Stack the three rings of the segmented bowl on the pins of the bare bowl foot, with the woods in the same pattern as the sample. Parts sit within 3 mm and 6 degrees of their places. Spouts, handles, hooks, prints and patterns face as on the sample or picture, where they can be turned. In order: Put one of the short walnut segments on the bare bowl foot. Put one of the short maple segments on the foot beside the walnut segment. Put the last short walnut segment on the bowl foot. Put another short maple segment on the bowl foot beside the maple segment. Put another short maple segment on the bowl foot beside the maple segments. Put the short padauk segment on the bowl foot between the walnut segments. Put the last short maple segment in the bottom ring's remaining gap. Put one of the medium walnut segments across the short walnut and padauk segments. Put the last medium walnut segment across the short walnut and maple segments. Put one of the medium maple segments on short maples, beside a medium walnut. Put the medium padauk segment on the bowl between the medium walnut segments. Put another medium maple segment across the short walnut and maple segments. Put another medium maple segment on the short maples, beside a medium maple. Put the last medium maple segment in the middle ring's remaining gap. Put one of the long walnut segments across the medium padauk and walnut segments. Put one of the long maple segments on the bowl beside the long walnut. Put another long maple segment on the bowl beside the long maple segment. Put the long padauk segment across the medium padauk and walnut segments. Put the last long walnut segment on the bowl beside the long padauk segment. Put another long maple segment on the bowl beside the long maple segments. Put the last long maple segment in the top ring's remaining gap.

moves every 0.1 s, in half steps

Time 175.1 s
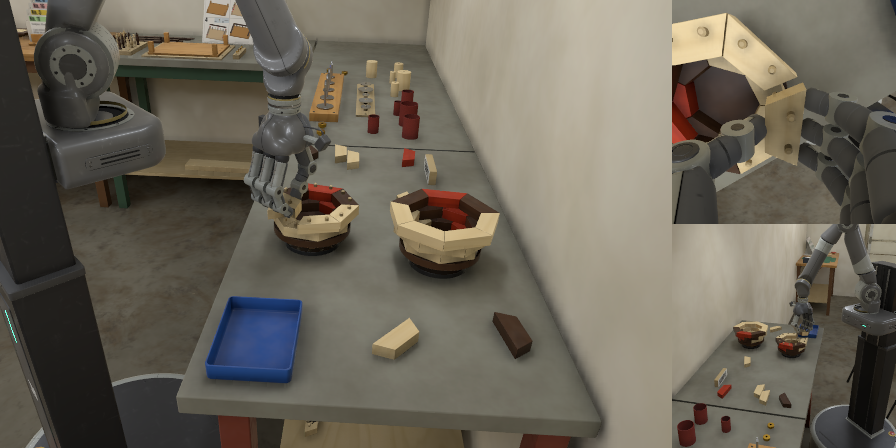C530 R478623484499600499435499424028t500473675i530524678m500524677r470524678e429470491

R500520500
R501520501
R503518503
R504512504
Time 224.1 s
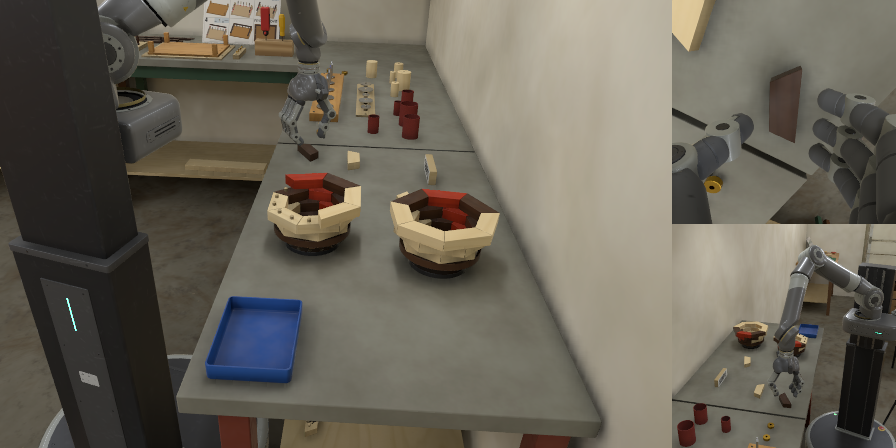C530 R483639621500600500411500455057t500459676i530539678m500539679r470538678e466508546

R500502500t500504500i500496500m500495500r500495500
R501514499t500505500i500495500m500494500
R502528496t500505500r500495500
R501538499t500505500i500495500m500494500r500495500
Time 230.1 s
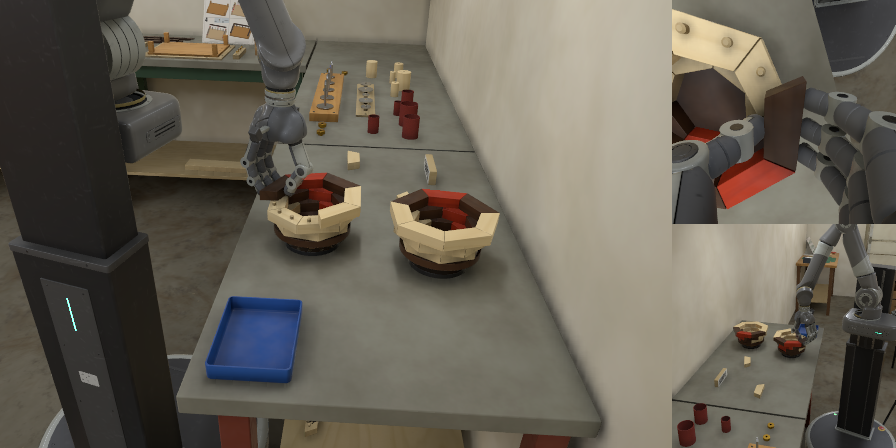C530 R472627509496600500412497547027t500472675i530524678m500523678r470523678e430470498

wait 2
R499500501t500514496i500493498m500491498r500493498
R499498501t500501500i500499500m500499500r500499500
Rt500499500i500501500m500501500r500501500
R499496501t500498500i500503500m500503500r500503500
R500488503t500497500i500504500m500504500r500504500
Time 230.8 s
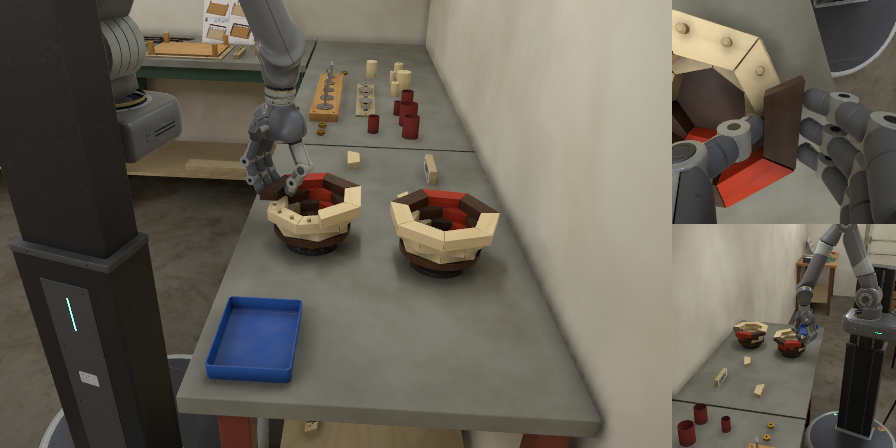C530 R472626509496600499412496547033t500469676i530526678m500525679r470525678e430470499

R504482507500498500500t500493500i500509500m500511500r500510500
R512472524500496500500t500487500i500512500m500513500r500513500
R520468544500494500500t500491500m500510499
R530476569501492499500t500496500
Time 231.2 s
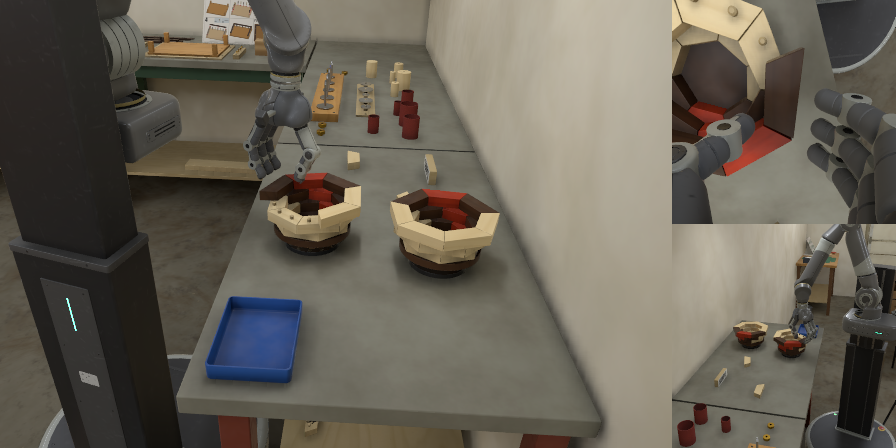C530 R475620516496600499410497543055t500459676i530537678m500537678r470537678e426468501

R538488586501490499500
R540500591500488500500m500501500
R540508591500488500500
R540514591501488499500
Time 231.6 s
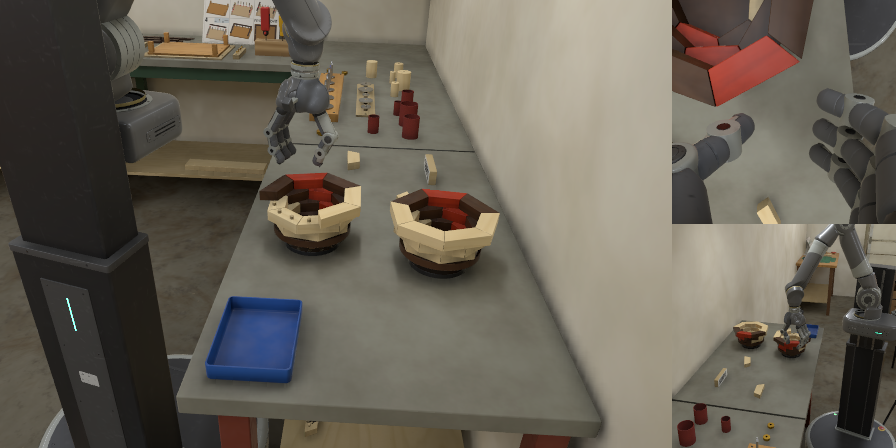C530 R484620537496600499406497535056t500459676i530538678m500538678r470539678e434471507

R542518590503486497500
R542520590501488499500
R540520591500488497500
R540520591502488496500
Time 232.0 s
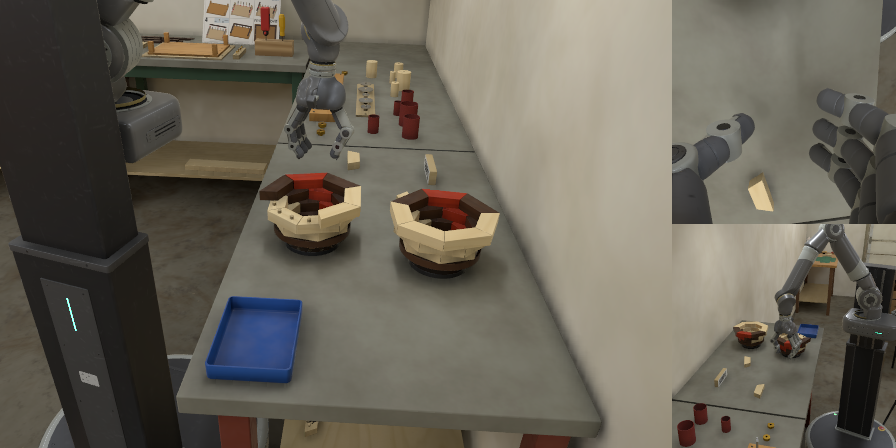C530 R494625557498600499403498526056t500459676i530538678m500538678r470539678e446479515

R539518590503488497500
R539520590501488499500
R540522591501488499500
R540522591501488499500
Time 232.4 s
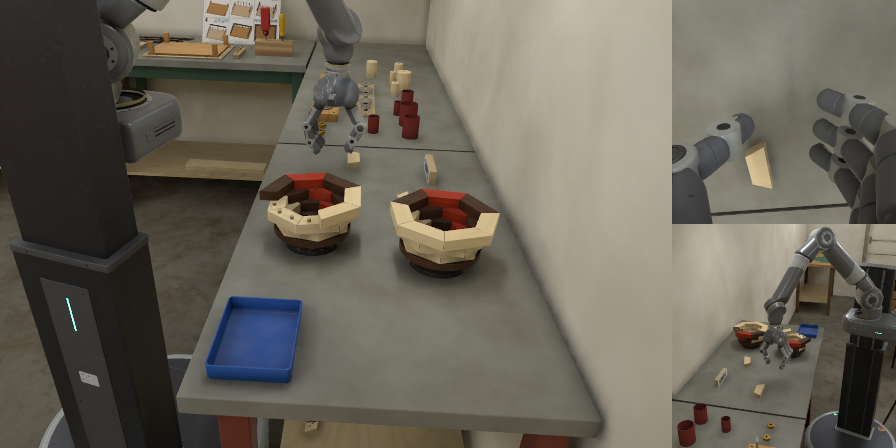C530 R502630578498600499401498517056t500459676i530538678m500538678r470539678e457488526

R540524589502488496500
R539526587502488496500
R539526587501488499500
R536526581501490499500
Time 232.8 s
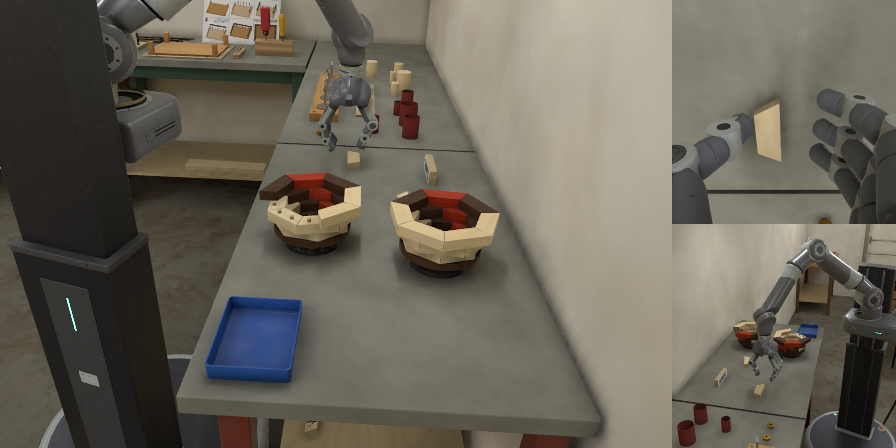C530 R511635597499600499400499508056t500459676i530538678m500538678r470539678e464501537

R531524570503492497500
R522518549503494497500
R512510527501496499500
R504504510
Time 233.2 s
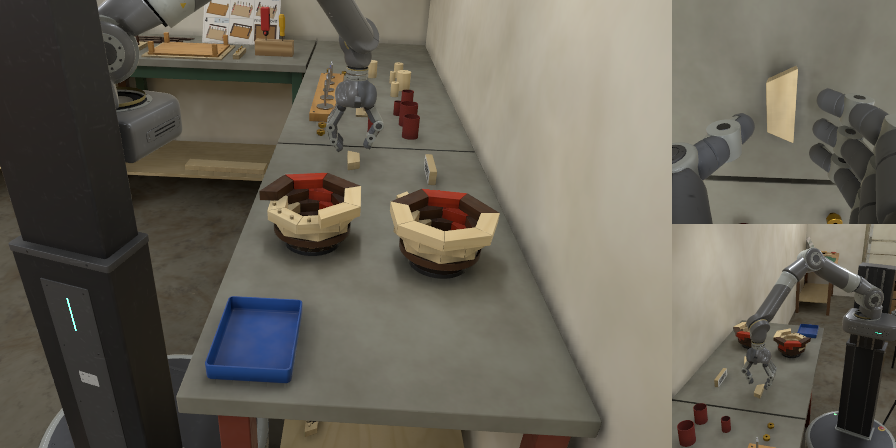C530 R515639607499600500400499503056t500459676i530538678m500538678r470539678e468510545

hold
hold
R500498500
hold
R500508500500498500500t500505500i500495500m500495500r500495500
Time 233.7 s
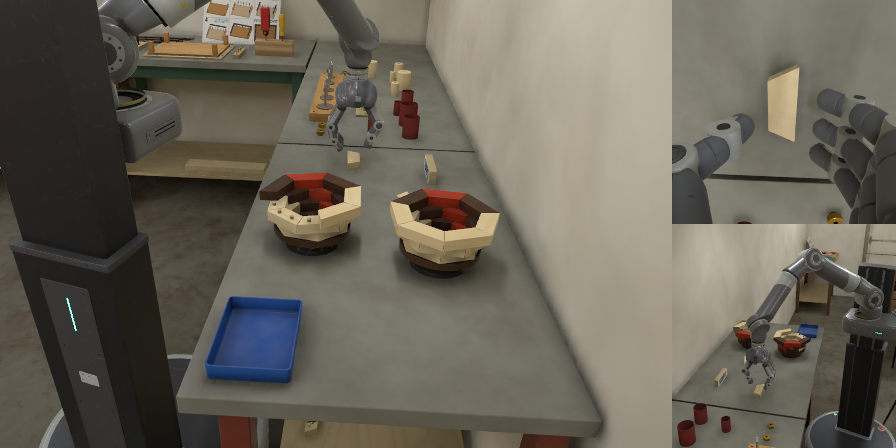C530 R515639607500600500400500504056t500459676i530538678m500538678r470539678e468510545

R500522497500496500500
R502534496t500505500i500495500m500495500r500495500
R502542496t500505500i500495500m500495500r500495500
R501538499501498499500t500505500i500495500m500495500r500495500
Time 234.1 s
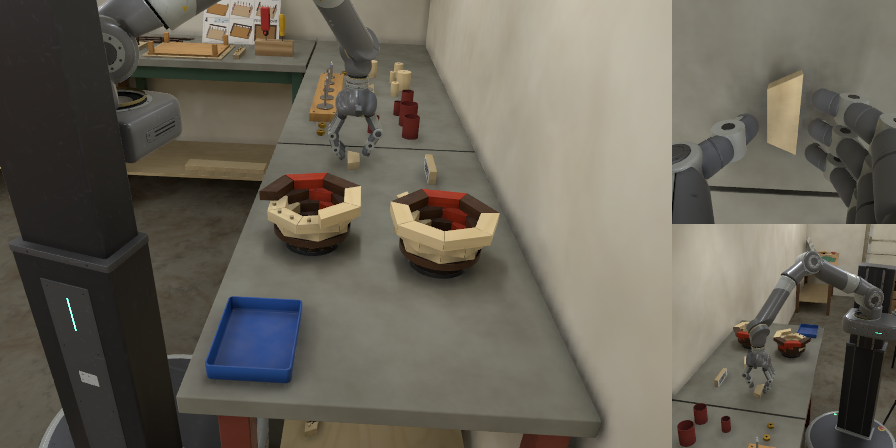C530 R516646606499600500400499502045t500464676i530533678m500533678r470533678e470514546

R499528499t500505500i500495500m500495500r500495500
R500514500t500505500i500495500m500495500r500495500
R499506499t500505500i500495500m500495500r500495500
Rt500505500i500495500m500495500r500495500
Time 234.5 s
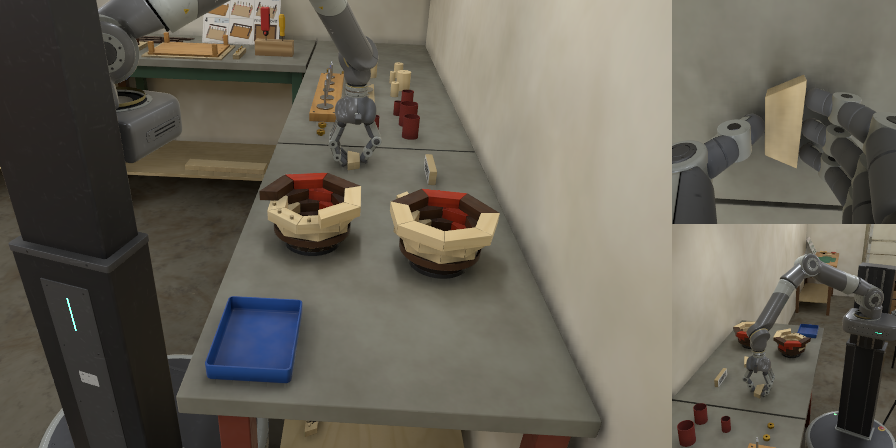C530 R516650606500600500400500501033t500470676i530527678m500527678r470527678e471516546

R500500500t500505500i500495500m500495500r500495500
Rt500501500i500499500m500499500r500499500
R500498500t500511496i500496498m500495498r500495498
R499494499t500521492i500491497m500490497r500490497
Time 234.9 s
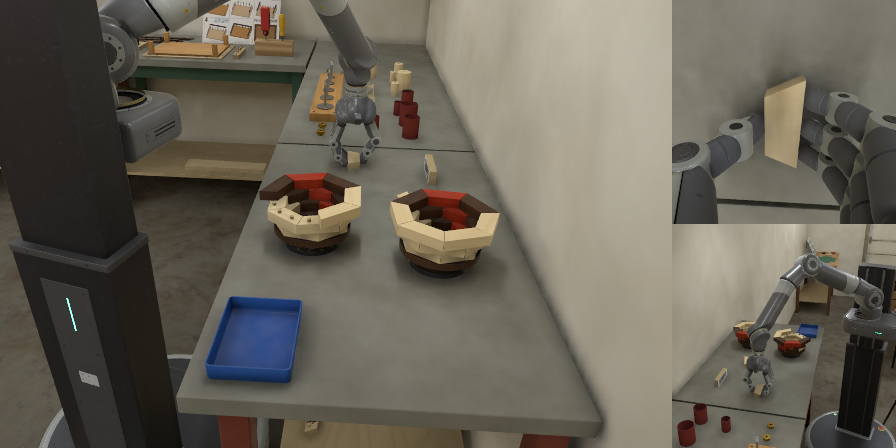C530 R516650606500600500400500501031t500471676i530525678m500525678r470525678e471516546

R499484499500502500500t500528488i500486495m500486495r500486495
R497470489500514500500r500486495e493478487
R495456474500530500500i500485495m500485495r500485495e488460479
R491454456500548500500e479448476
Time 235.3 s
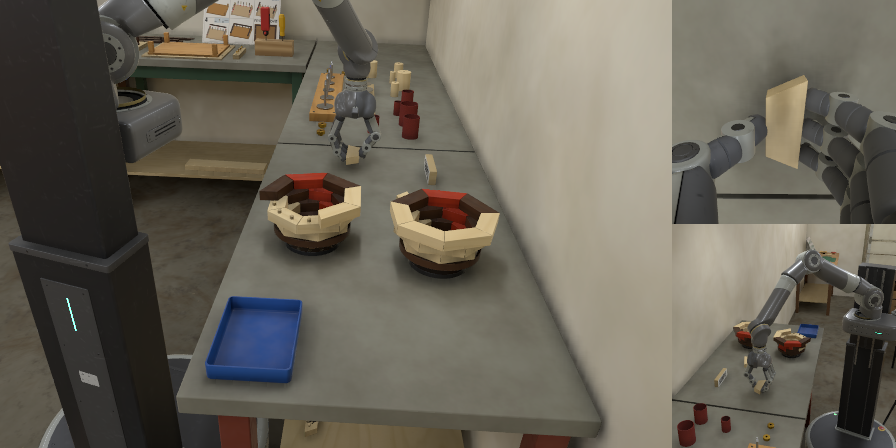C530 R515644603500600500401500513028t500474675i530525678m500525678r470525678e469510543

R484462440499566501500e474446475
R482470432499576501500
R483472427500580500500
R482474426500582500500
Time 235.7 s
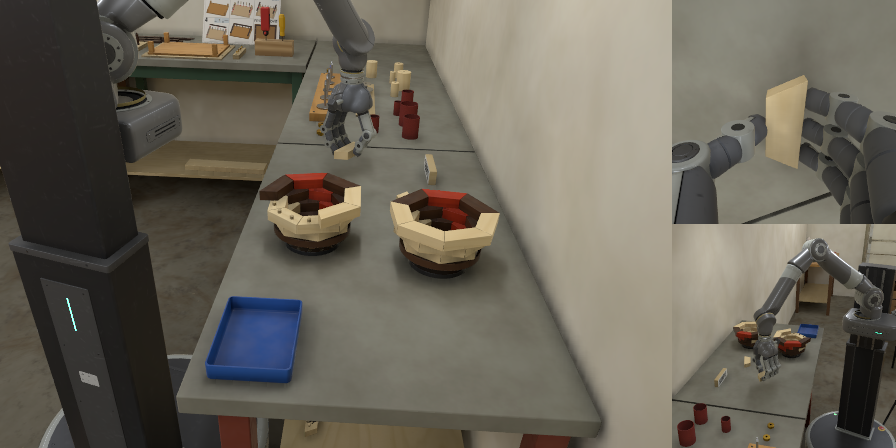C530 R512636589501600500423500564028t500473675i530525678m500525678r470525678e462498538

R482474426499582501500
R482474426499580501500
R483474427499580501500
R482474426499582501500
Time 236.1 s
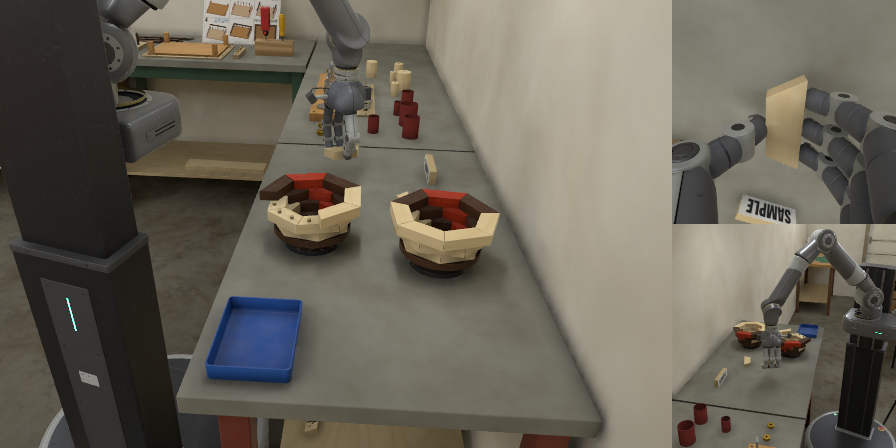C530 R508630572500600500476500597028t500473675i530525678m500525678r470525678e454488533

R480474427500582500500
R482474429500580500500
R483474427500580503500
R483474427500582503500
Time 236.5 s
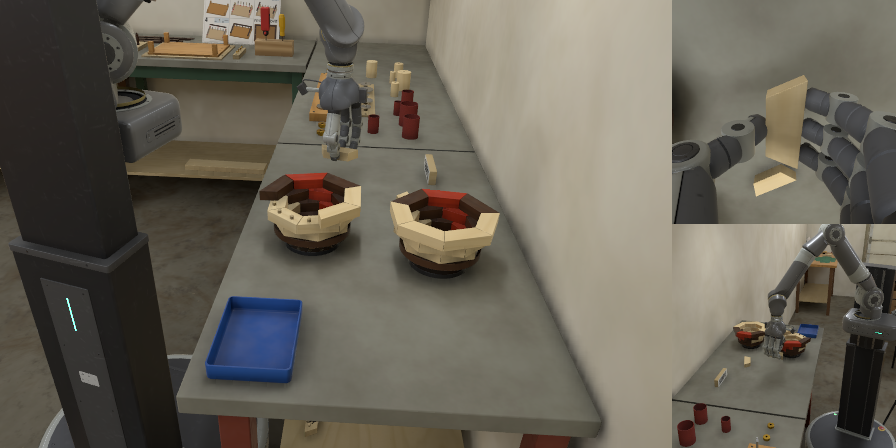C530 R504625556500600500539500592028t500473675i530525678m500525678r470525678e445480529

R483474427499580501500
R480476427499580501500
R482478426500582500500
R483484425500582500500
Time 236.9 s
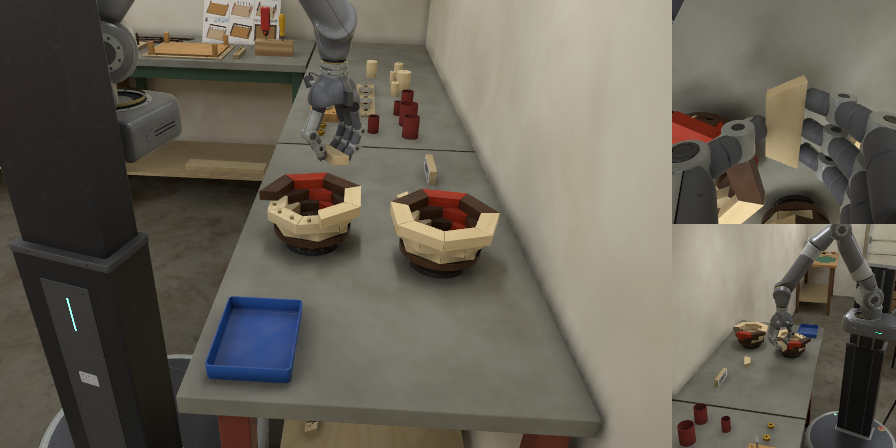C530 R500619539500600501586499551028t500473675i530525678m500525678r470525678e437474525

R482490426499580501500
R482496429499580501500
R482498429499582501500
R482498426499580501500
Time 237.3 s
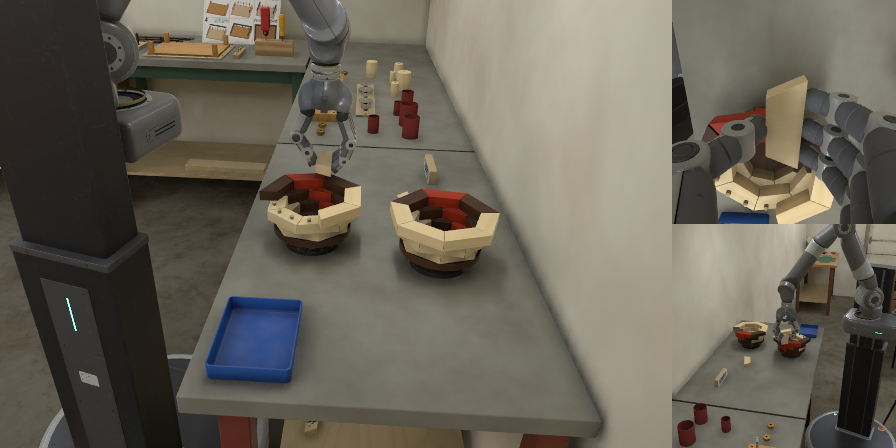C530 R496618523500600501599500490028t500473675i530525678m500525678r470525678e433472523

R482498426499580501500
R483500427500582500500
R483500427500580500500
R482500426497580500500
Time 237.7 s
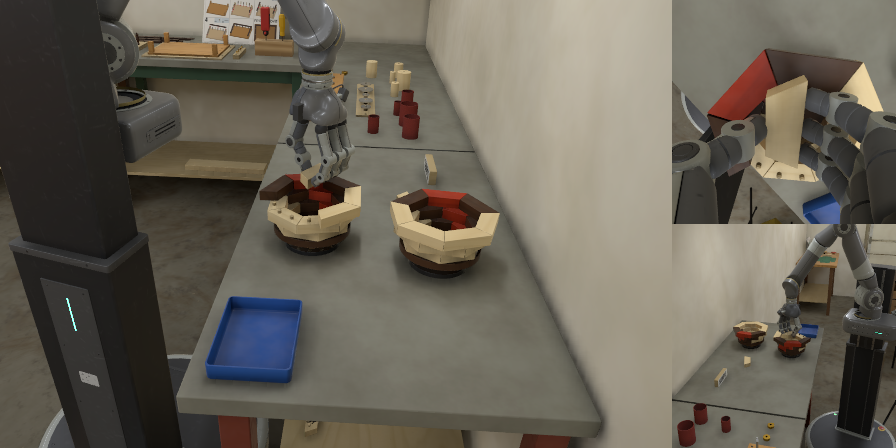C530 R492618506500600501574501433028t500473675i530525678m500525678r470525678e432471521

R482500426499582501500
R483500427500580500500
R482498426499580501500
R482498429499578501500
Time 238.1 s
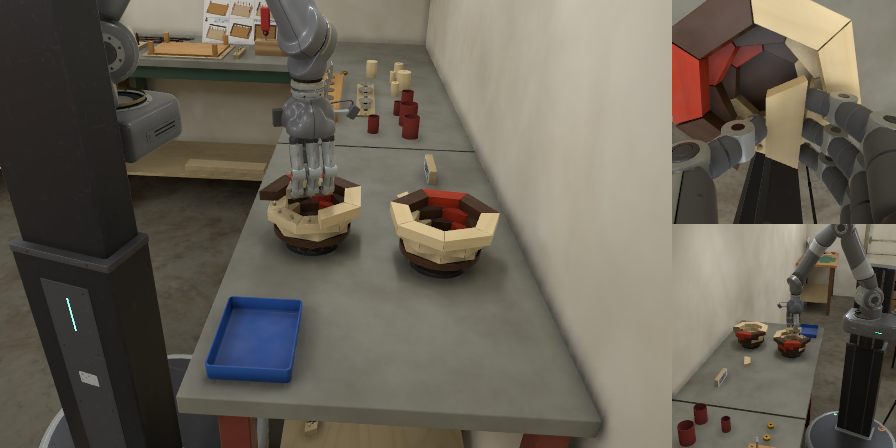C530 R488618490500600501520501402028t500473675i530525678m500525678r470525678e433472520

R486500436499572499500e510504490
R488500450499556499500
R491500467499536501500
R496500484499518501500
